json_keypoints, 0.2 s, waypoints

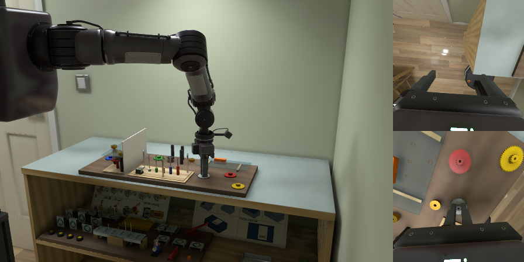R 453 -460 34, -1 0 -100, -86 -50 0, 12. L 480 420 290, 0 0 -100, 0 -100 0, 110. Base. Camera -648 -799 497, 92 31 -25, 32 -95 0
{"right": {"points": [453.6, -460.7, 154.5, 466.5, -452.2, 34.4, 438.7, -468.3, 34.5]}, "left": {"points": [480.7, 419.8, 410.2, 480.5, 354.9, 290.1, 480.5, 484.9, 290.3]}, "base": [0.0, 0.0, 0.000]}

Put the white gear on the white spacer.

{"right": {"points": [452.3, -459.7, 172.5, 461.2, -454.8, 52.5, 443.8, -464.9, 52.5]}, "left": {"points": [480.9, 419.7, 410.2, 480.6, 354.9, 290.1, 480.6, 484.9, 290.2]}, "base": [0.0, -0.1, 0.000]}
